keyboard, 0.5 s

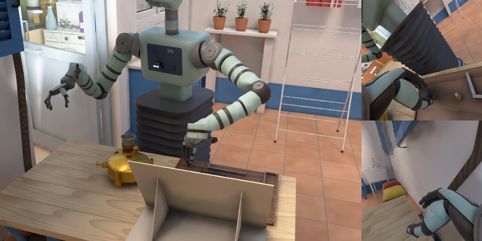R -500 573 1458, 28 64 -71, -93 0 -36, 50, tips 12 8 105, 18 71 105, 4 70 105. L 55 764 1366, 0 100 0, 38 0 -92, 22, tips 13 -22 105, 20 -56 106, 5 -57 105. Base. Camera 805, 1 39 92, 100 -3 0

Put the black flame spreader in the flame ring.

R> x1 L> a2 r31 s1 q1 x15
